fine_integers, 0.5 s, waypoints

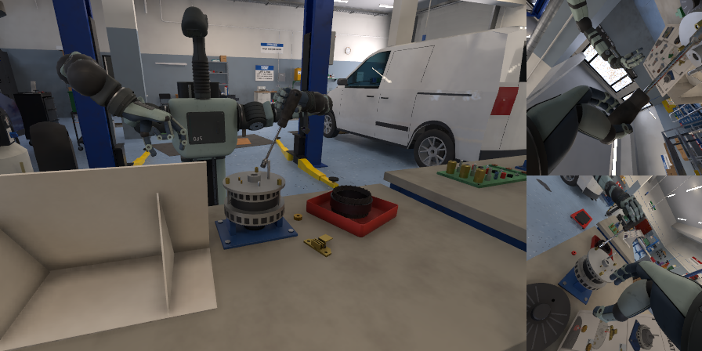R 551 -139 242, 3 21 -98, 11 97 22, 53, tips 13 7 104, 20 72 105, 6 72 106, -8 34 55. L 526 175 329, 94 -34 -10, 29 90 -33, 26, tips 15 -17 105, 20 -55 106, 4 -55 105, -11 -54 102. Base. Camera 1192 -116 384, -90 30 -33, 31 95 1
55114,-13876,24179,1832,30992,3368,5308,1278,660,10435,1991,7230,10543,553,7227,10559,-828,3388,5518,52575,17523,32913,109,16933,-5161,2555,1454,-1660,10475,2031,-5489,10581,411,-5462,10489,-1111,-5409,10228,0,0,0

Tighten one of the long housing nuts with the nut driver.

55107,-13872,24184,1832,30994,3367,5349,1283,681,10428,1990,7273,10542,514,7243,10514,-878,3363,5455,52581,17505,32980,-216,16922,-5472,1038,1620,-5087,9176,1725,-3500,9846,416,-4435,10072,-1079,-4994,10112,-1,21,3
